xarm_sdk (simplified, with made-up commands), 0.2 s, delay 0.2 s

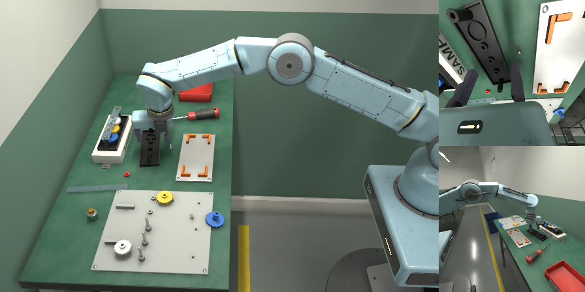R 745 -156 45, 1 -12 -99, -100 -9 0, 63. Base. Camera 555 698 741, 3 -76 -65, -100 -4 0
arm.set_servo_cartesian([745.0, -156.2, 45.2, 179.9, -7.2, -84.6])
arm.set_gripper_position(744)
base.move(0.0, 0.0, 0.0)

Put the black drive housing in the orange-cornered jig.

arm.set_servo_cartesian([753.9, -153.5, 40.5, 180.4, -7.2, -82.1])
